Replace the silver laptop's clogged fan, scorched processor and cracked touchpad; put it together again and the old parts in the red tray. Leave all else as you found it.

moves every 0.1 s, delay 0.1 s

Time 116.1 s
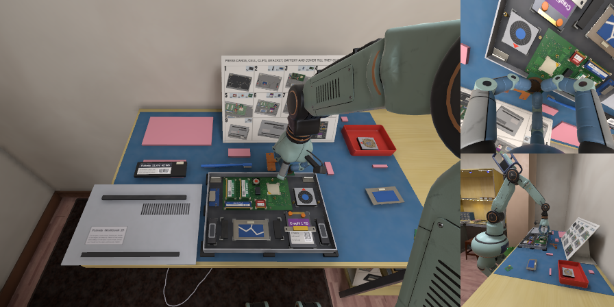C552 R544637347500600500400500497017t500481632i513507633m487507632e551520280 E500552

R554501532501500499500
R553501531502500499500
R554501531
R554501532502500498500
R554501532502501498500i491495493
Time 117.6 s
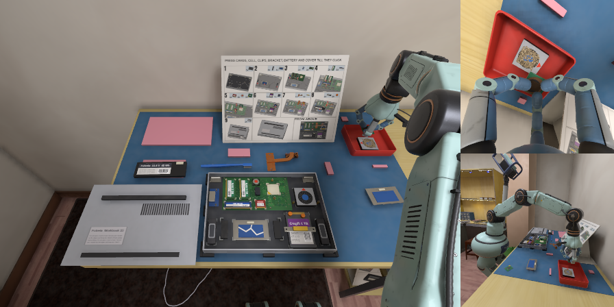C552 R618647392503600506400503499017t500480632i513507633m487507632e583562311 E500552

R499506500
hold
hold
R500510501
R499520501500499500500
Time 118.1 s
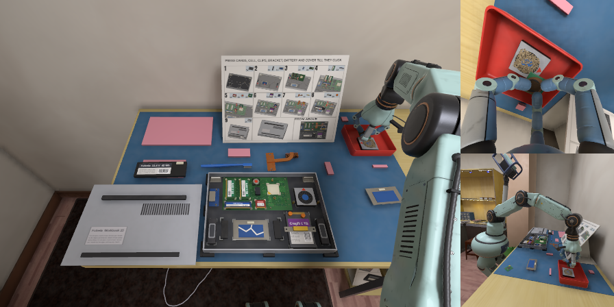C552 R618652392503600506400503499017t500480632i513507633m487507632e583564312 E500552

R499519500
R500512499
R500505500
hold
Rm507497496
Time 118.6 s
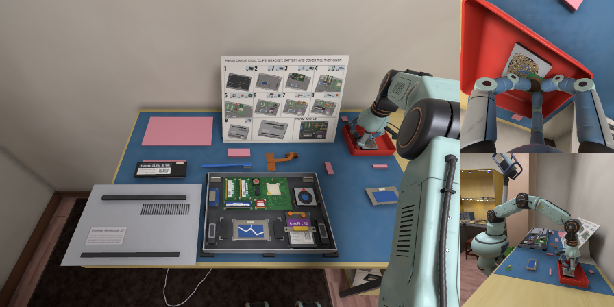C552 R617659392503600506400503498017t500480632i513507632m487507632e584566313 E500552

hold
Rt500504498i493496495m505497497
Rt500501499i497499498m502499499
Rt500499500i501501500m499501500
R500499500t500497500i503502500m497502500
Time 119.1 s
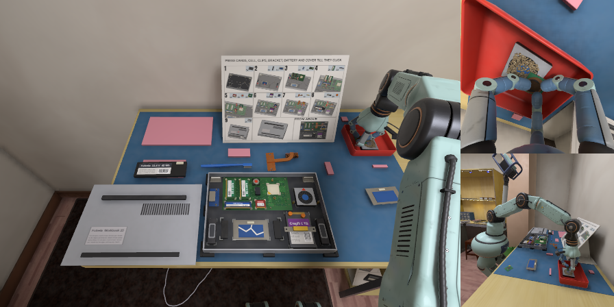C552 R617659392503600506400503498017t500480632i513507632m487507632e583566313 E500552

Rt500496500i504502500m496502500
R501499500t500499500i505503500m495503500
R501499500
R500499500
hold
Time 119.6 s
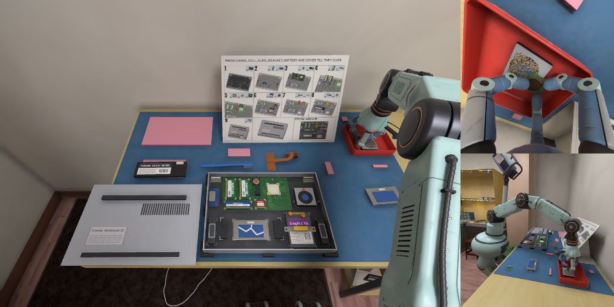C552 R618659392503600506400503498027t500478632i518511632m482510632e584566313 E500552

hold
hold
R501487495500501500500t500499500i501501500m499501500
R502475487500503500500
R505480467499506501500
R508490448499509502500
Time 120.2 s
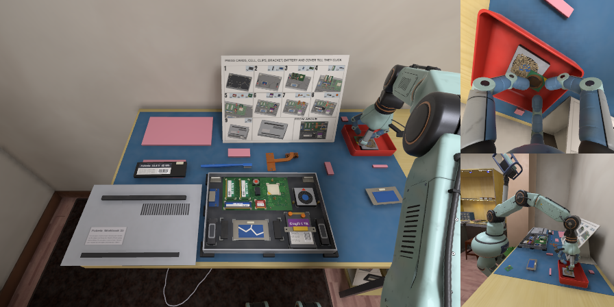C552 R618652388503600506400503501029t500477632i519512632m481511632e583556308 E500552

R511496439499511501500
R511499436498512501500
R510500436498511501500
R510500437498511501500
R510500437498511502500
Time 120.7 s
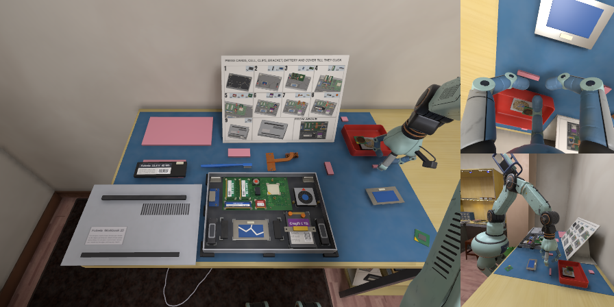C552 R624651357502600505402501520029t500477632i520512632m481511632e583538294 E500552

R511500437498511502500
R511500437498512501500
R511500437497512501500
R510502437497511501500
R510505442498510501500
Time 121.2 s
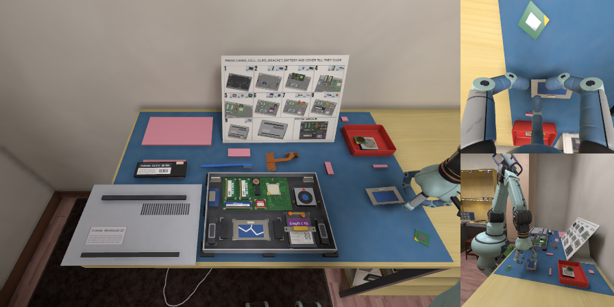C552 R630650319500600502409499542029t500477632i520512632m481511632e584525277 E500552

R507515460498507500500
R504523480498504500500
R501518493
hold
hold
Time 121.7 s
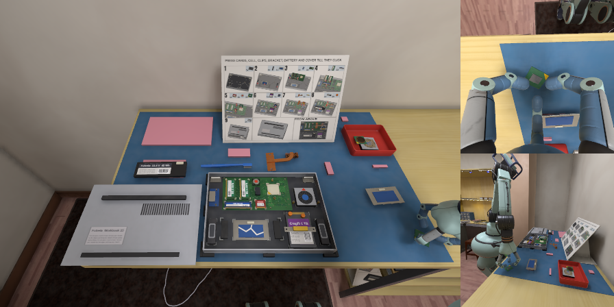C552 R633658304500600500414500551029t500477632i520512632m481511632e588526276 E500552

hold
R501507500500501500500
R501514500500502500500
R500513500
R500510500
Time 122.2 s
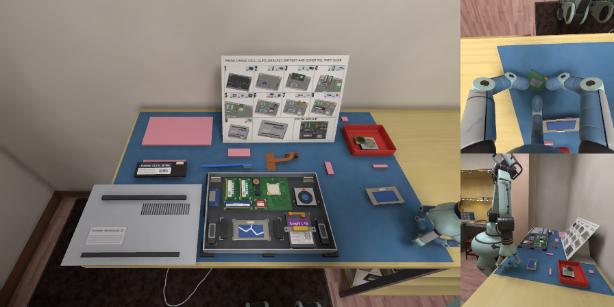C552 R633662304500600500415500552029t500477632i520512632m481511632e591528278 E500552

R500505500
hold
Ri501500501m499500501
hold
Rt500499501
R500502500
R500504500
hold
Ri502500502m498501502
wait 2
Rt500504501i497498501m503498501
hold
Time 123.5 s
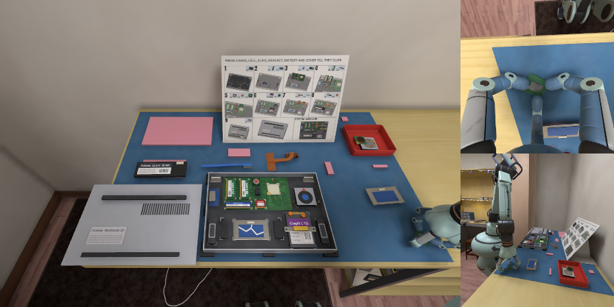C552 R633663304500600500415500552029t500477632i519511632m481511632e591529278 E500552

Rt500504501i496498501m504498501
Rt500503501i496498501m504498501
Rt500503501m504498501
Rt500498501i496498501m504498501
Ri496498500m504497500
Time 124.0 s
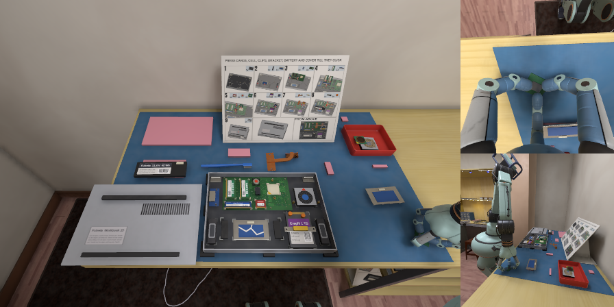C552 R633663304500600500415500552017t500483632i514508632m486508632e591529278 E500552

Rt500501499i498499499m502499499
Rt500504498i495498497m505498497
Rt500506497i492496495m508496495
Rm508496495
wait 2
R500501499
R500497499
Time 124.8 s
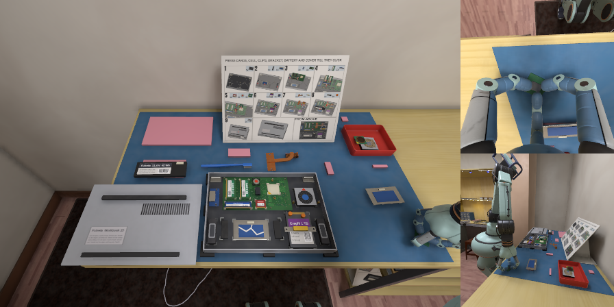C552 R633663304500600500415500552017t500482632i514508632m486507632e591529278 E500552

R500493500
R500491500
R500494500
hold
hold
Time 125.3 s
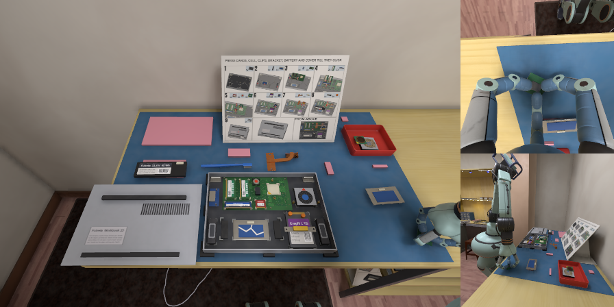C552 R633660304500600500415500552017t500482632i514508632m486507632e590527277 E500552

R498487501
R493475502500499500500
R477476508500496500500
R460484515500493500500
R450492519500492500500
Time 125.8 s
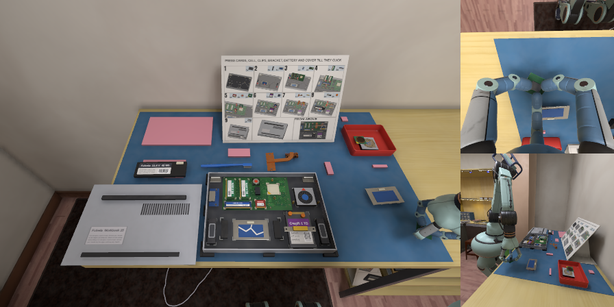C552 R623651308500600500412500547017t500482632i514508632m486507632e580521273 E500552

R446498520499492500500
R444500520499491501500
R444501520500491501500
R443501520500491501500
R443500520500491501500
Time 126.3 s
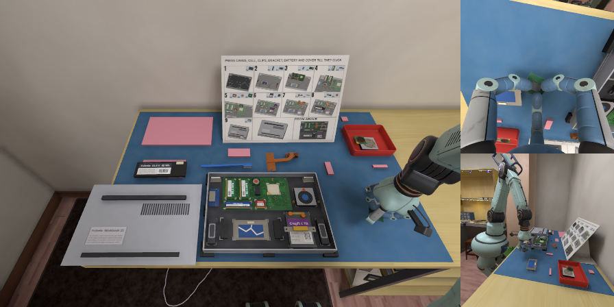C552 R593651318501600499405501532017t500482632i514508632m486507632e566518274 E500552

R443500521500490501500
R443501521500491501500
R443501521500491502500
R444500520500491502500
R444500520500491501500
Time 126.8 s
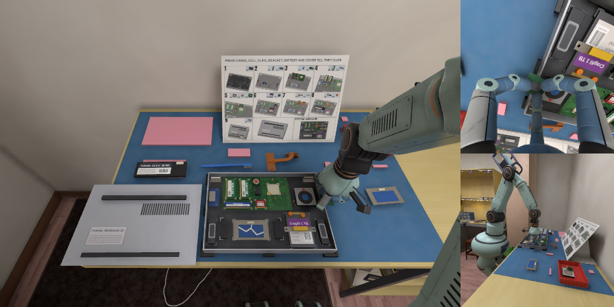C552 R562650329501600498401501515017t500482632i514508632m486507632e555518277 E500552

R443501521500491501500
R443501521500491501500
R448503520500491502500
R462510514500494502500
R478517508500497501500
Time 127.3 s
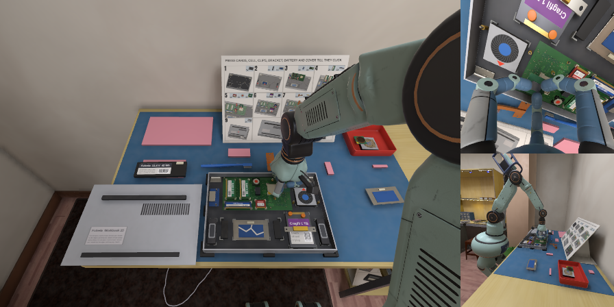C552 R534652338501600498400501500017t500482632i514508632m486507632e546523284 E500552

R491513504
R497505501
hold
R500500500
hold
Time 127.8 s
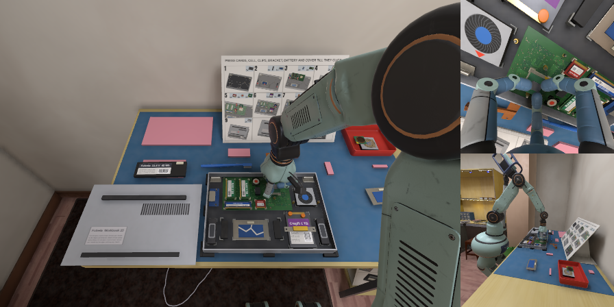C552 R532656339501600498400501499017t500482632i514508632m486507632e544525287 E500552

R500504500500499500500
R500507499501499500500
R500507500
R501505500
R501503500
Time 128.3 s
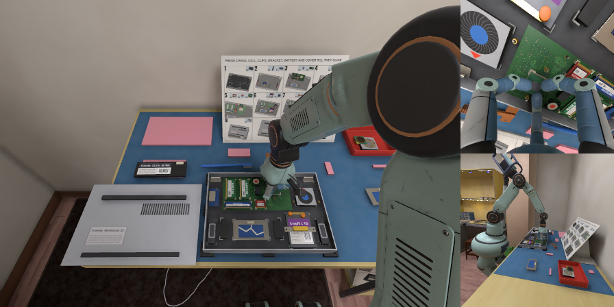C552 R532658339501600499400501498017t500482632i514508633m487507632e544526288 E500552

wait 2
Rt500504497i494497496m506498496
R500500500t500501499i498499499m502499499
Rt500499500i501501500m499501500
Rt500496500i503502500m497502500
Rt500495500i504502500m496502500
Rt500498500
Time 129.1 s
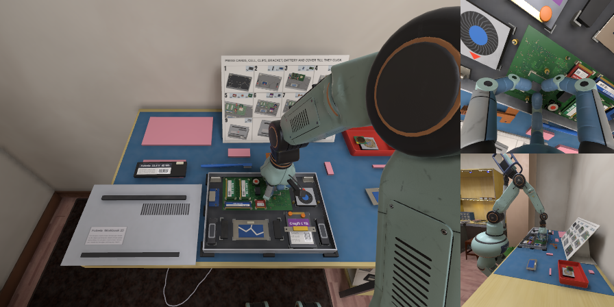C552 R532659339500600499400500498019t500481632i514508632m486508632e544526288 E500552

hold
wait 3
R500499500m499501500
hold
Ri501501500m499501500
hold
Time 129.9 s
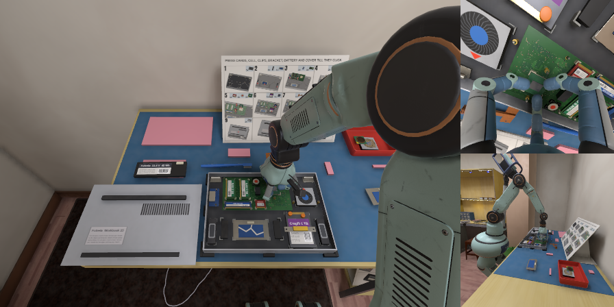C552 R532658339500600499400500498026t500479632i518510632m482510632e544526288 E500552

hold
R500495500
R500490500
R500486500
R500485500
R500491500
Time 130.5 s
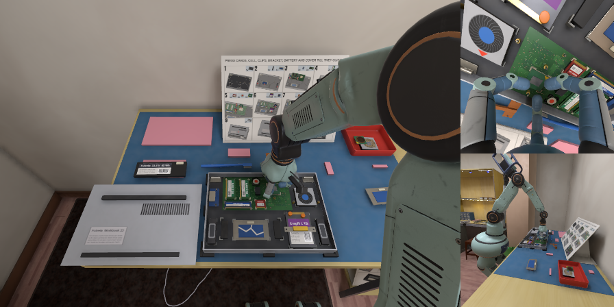C552 R532654339500600499400500498027t500479632i518511632m482510632e544524286 E500552

R500497500
hold
R500500501500500501500
hold
R500500500
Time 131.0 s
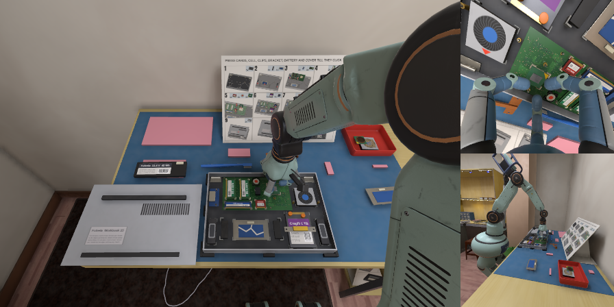C552 R532652339500600499400500498027t500479632i518511632m482510632e545523284 E500552

R500500500500502500500
R500499500500509500500
R500498500500518500500
R501498500500528499500
R501499500500536499500
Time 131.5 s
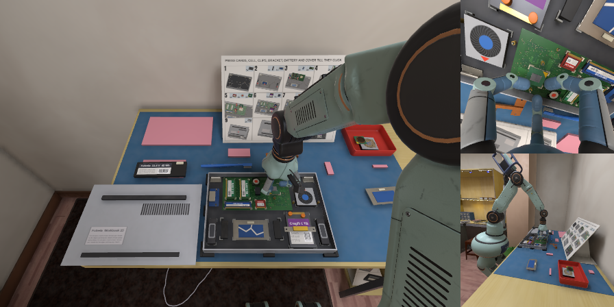C552 R532651339500600499403500524027t500479632i518511632m482510632e545523284 E500552

R500499500500540500500
R500499500500542500500
R501500500500543500500
R501500500500542500500
R501500499500541500500
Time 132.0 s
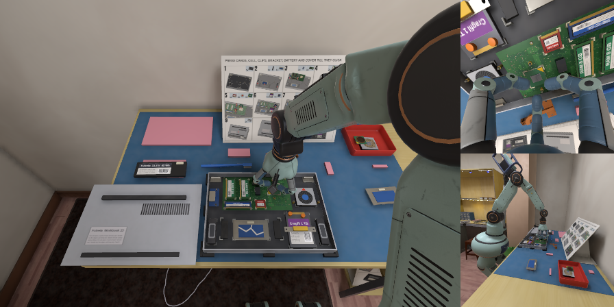C552 R532651339500600499442501582027t500479632i518511632m482510632e545523284 E500552

R501500500500539500500
R500500500500533500500
R500500500500524500500
R500500500500513500500
hold
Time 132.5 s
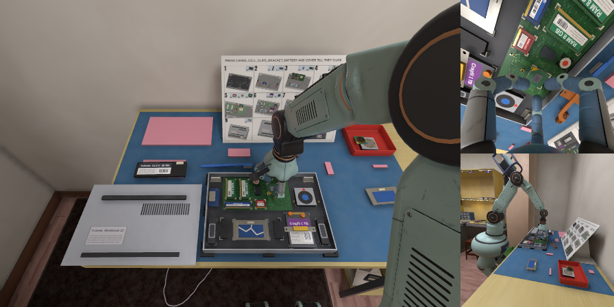C552 R532651339500600499499501600027t500479632i518511632m482510632e545523283 E500552

hold
R493500490
R486500480t500503499i496497498m504498498
R478500469t500501500i499500500m501500500
R472500462t500504498i495497497m505497497
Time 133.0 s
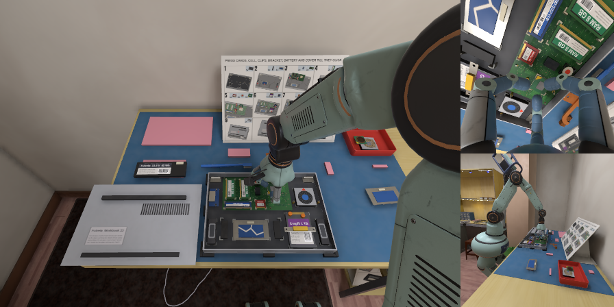C552 R528651333500600499499501600023t500480632i517510632m483510632e544521281 E500552

R469500459t500499501i501500501m499500501
R471501461t500503499i496498498m504498498
R478505469t500499501i501501501m499501501
R486509481t500500501i501501502m499501502
R494507491i502501502m498501502
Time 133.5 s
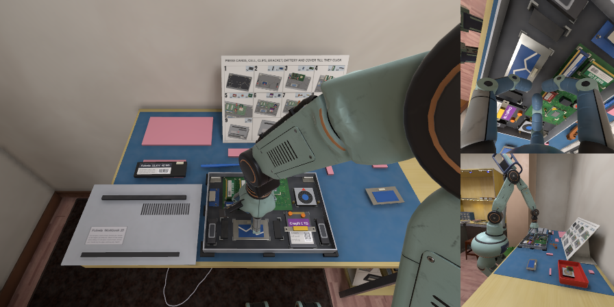C552 R514653313501600500499500600020t500481632i515509632m485509632e539517273 E500552

R498503497500499500500
hold
hold
R501507501499501500500
R501513500
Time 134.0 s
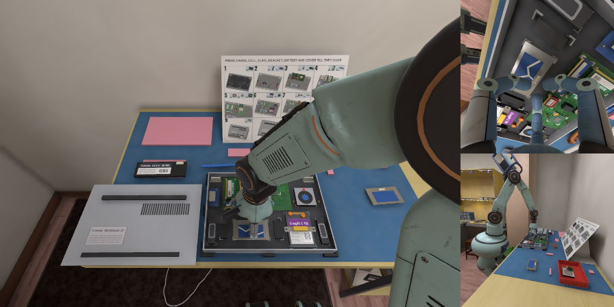C552 R514654312501600500498500600021t500481633i516509633m484509632e539517273 E500552

R500513500
R500510499
R500508500
R500507500
hold
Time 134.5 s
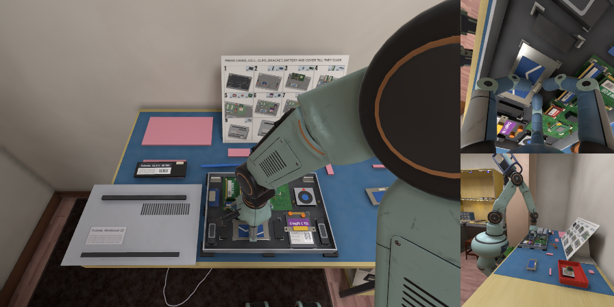C552 R514660312501600499499501600021t500482631i516509632m484509632e536521278 E500552

hold
Rt500503502i496498500m504498500
hold
Rt500503502i496498501
Rt500502502i501500501m504498501
Rt500502501m500500501
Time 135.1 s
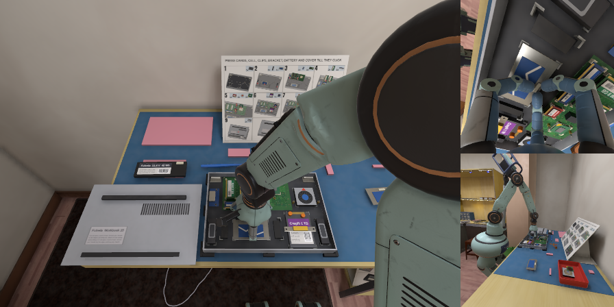C552 R514660312501600499499501600013t500486631i513508632m487507632e536521278 E500552

Rt500503501
R500504500
Rt500503501m499500500
Rt500502502
Rt500498502i499500500m500499500
Rt500501499i494496496m506496496
